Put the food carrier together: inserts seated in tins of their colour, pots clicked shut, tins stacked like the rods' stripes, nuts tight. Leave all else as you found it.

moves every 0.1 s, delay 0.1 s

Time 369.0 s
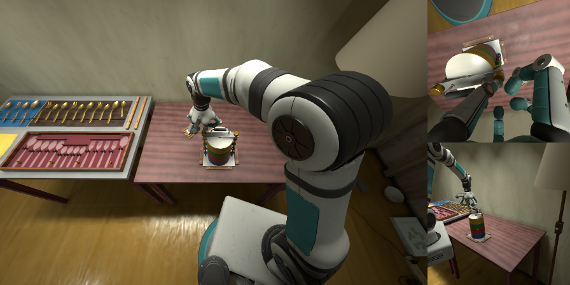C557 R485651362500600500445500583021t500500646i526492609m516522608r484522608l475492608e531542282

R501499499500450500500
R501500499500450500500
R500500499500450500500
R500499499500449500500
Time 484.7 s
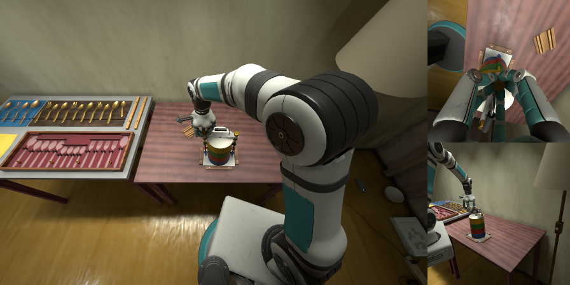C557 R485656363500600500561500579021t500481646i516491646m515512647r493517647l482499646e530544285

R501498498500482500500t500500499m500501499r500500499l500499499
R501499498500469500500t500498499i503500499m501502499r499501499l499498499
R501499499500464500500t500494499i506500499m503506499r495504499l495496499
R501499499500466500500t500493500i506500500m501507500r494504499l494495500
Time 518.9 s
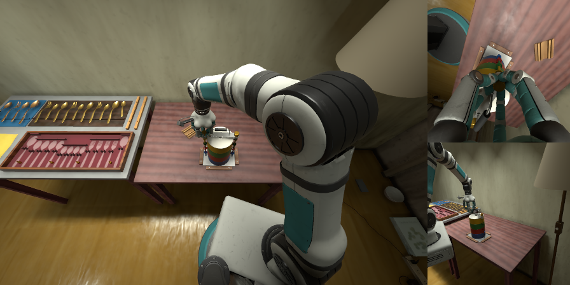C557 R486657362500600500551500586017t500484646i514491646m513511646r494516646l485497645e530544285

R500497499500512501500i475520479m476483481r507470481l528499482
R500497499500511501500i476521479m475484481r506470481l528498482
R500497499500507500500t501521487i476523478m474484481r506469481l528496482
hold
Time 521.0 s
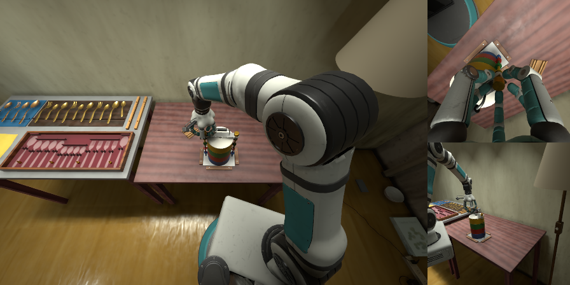C557 R485656362500600500507500600034t500475647i524491647m516520646r486521646l476492646e530544285

R501499499500494500500t500506500i495502500l504501500
R501499499500495500500m497497500r503496500
Rt500505500i495502500m497497500r503496500l504502500
Rt500505500i495502500m497497500r503496500l504502500
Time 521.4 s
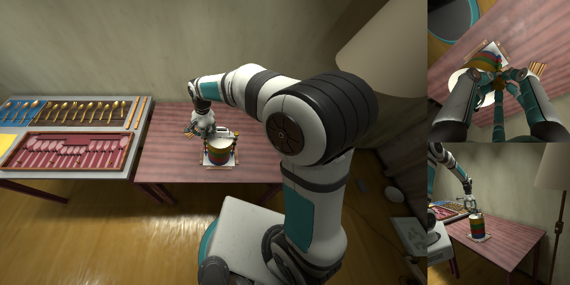C557 R486656363500600500499500600025t500480647i520493647m513517646r488517647l479493646e530544285

R500499499501501500500t500505500i495502500m497496500r503496500l504502500
R500499499501505500500t500500499i499500500m500499500r500499500l504502500
R501499499500509500500t500500499i500500499r500500499l502501500
R501499499500511500500t500510495i487504493m493490494r508489493l510503494
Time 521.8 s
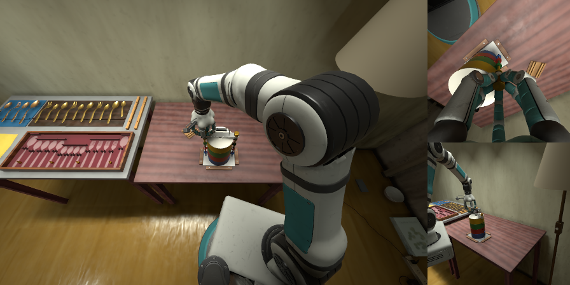C557 R485656363500600500505500600022t500482647i518494648m512516647r489515648l482495647e530544285

R500499499500511500500t500519491i477508486m485482487r514480486l520506487
R500499499500511500500t500524486i470511478m481476479r518474479l527508480
R500498499500511500500i472511479m481477480r516475480l527506481
R500498500500511500500i473512480r515474480l526505482
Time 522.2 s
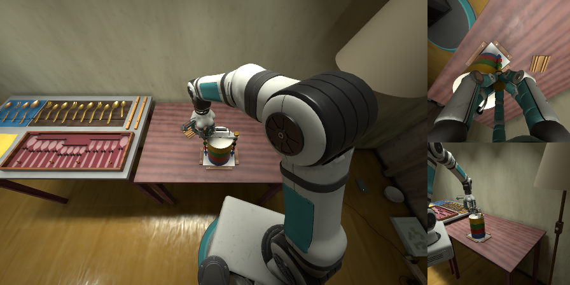C557 R485657362500600500522500598018t500484647i515493646m511514646r492515646l484497645e529544285

R500498500500511501500t500522486r514474480l526503482
R501498499501511501500i474514480m481479481
R501497499501512500500m480480481r512473481l527502482
R500497499500512500500
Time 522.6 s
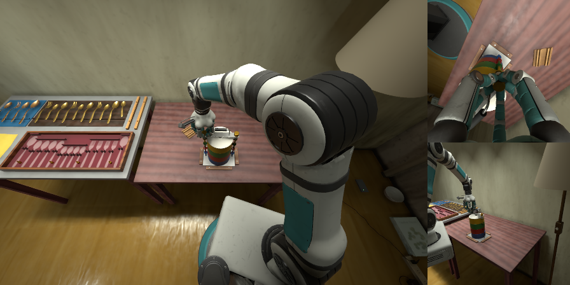C557 R486657362500600500537500593017t500484647i514492646m513512646r494516646l484497645e530544285

R500497499500511500500i475517480m478481481r510472481l527500482
R500497499500511500500
R500497499500512501500i476520480m476483481r507471481l527498482
R500497499500512501500i476521480r506470481l528497482
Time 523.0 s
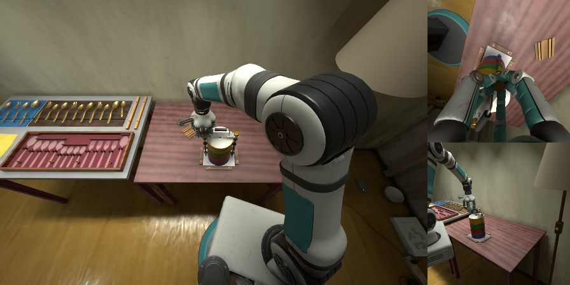C557 R485657362500600500552500585017t500484647i514490646m514510646r496516646l484498645e530544285

R500497499500511500500m474484481r505469481l528495482
R500497499500508500500t501522486i477523480m474485481r504469481l528494482
Rt501522486i478524480m473486481r503468481l529492482
hold
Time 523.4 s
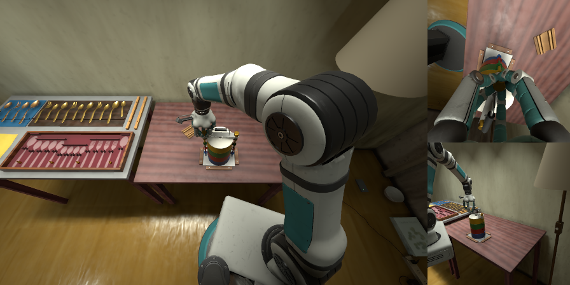C557 R485657362500600500562500579017t500484647i513490646m514510645r496516645l484499645e529544285

Rt501522486i478526479m472487481r502467480l529491481
Rt501517490i481519484m479487485r505474485l524496485
Rt500506497i493506496m493496496r502492496l508499496
R500496499t500499500i501500500m501500500r501500500l499500500
R500497500500500500500m500501500r499500500
R500498500500495500500t500499500r499500500
R501498499500481501500t500500499i501501499m499501499r499500499l500498499
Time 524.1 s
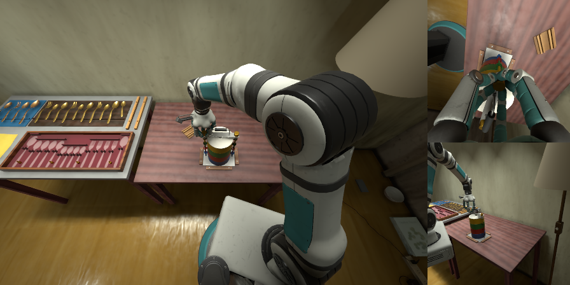C557 R485656363501600500561500580022t500482647i515488647m516511646r495518646l481499646e529544285

R501498498500469501500t500498499i503500499m501503499r498501499l499498499
R501498498500464500500t500493499i508500500m503508500r494504500l495496500
R501499499501466500500t500492499i508501500m502509501r491505500l493494500
R501499499500479500500t500495500i506502501m500507501r493502501l495495501
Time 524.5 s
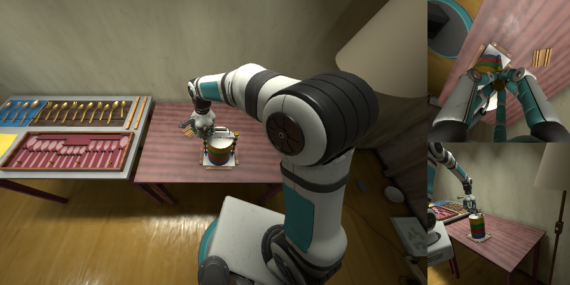C557 R485656363500600500519500598029t500477647i519489646m517515645r491520646l479496645e530544285

Rt500499500i503502501m498503501r496500501l498497501
hold
Ri500501500r499499500
R500499499501500500500t500501500i498502500m499500500r500498500l501500500
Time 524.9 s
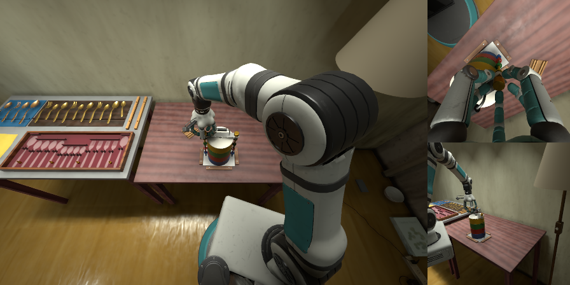C557 R486656363500600500507500600035t500475646i524491647m516520647r486521647l475492646e530544285

R501499499501496500500t500505500i495503500m497497500r502495500l504501500
R501499498500493500500m497496500l505501500
R501499498500495500500t500505500i494502500m497496500r503496500l505502500
Rt500505500i494502500m497496500r503496500l505502500
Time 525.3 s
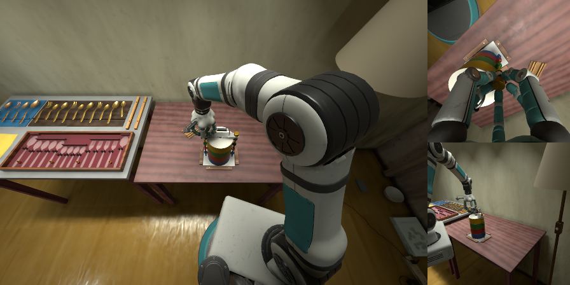C557 R486656363500600500500500600026t500480646i519494647m513517647r487517647l479493647e530544285

Rt500505500i494502499m497496500r503496500l505502500
R501499499500501500500t500505500i499500499m497496500r503496500l505502500
R501499499500505500500t500499500m499500500r501499500l505502500
R501500499500509500500t500505497i490503495m495494495r505493495l507502496
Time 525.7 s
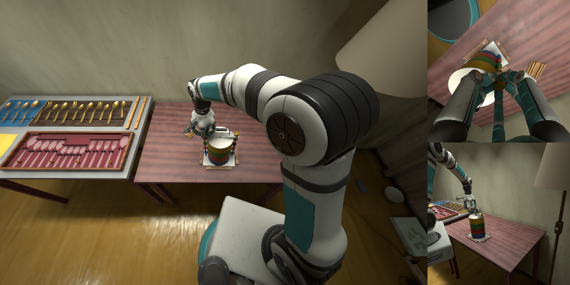C557 R486656363500600500503500600021t500482648i518494647m512515648r489515648l483494648e530544285

R501500499500511500500t500513492i479507488m488484488r511484488l517505489
R501499499500511500500t500516491i476509486m486481486r513481486l520506486
R501498499500511500500t500516491i476509485m485482486r512481486l520506486
R500498499500511500500t500518489i474511482m483480484r513479484l523506484
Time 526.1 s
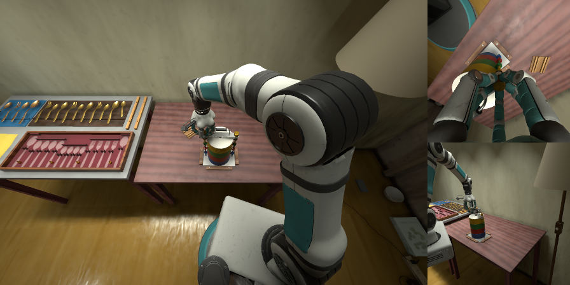C557 R486657362500600500519500598018t500483646i516493647m512513646r492514646l485496646e530544285

R500498499500511500500t500520488i472512480m481479482r513476482l525505483
R501498499500511500500t500521487i472514479m481478481r513475481l527504481
R501498499501511500500m480479481r512474481l527503481
R501497499501512500500i473516479l528502481
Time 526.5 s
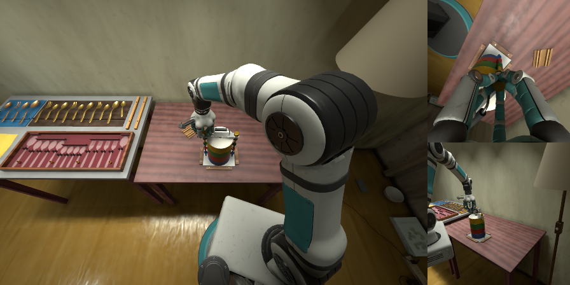C557 R486657362500600500535500594017t500484646i514491646m513512646r493515646l484498646e530544285

R501497499500512500500
R501497499500511500500i474518479m478481481r509473481l528500481
R500497499500511501500
R500497499500512501500i475521479m476483482r507472482l528498482
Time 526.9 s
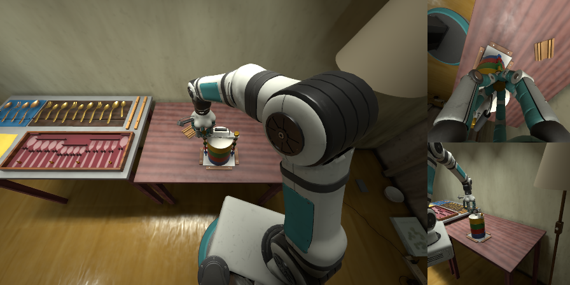C557 R486657362500600500550500586017t500484646i514490646m514510646r495516645l485498645e530544285

R500497499500512500500t501520487i475522479m475484482r506471482l528496482
R500497499500511500500t501521487i475523479m474485482r504470482l528494482
R500497499500508500500t501521487i476524479m473486482l529493482
Rt501521486i476525478r503469481l529491481
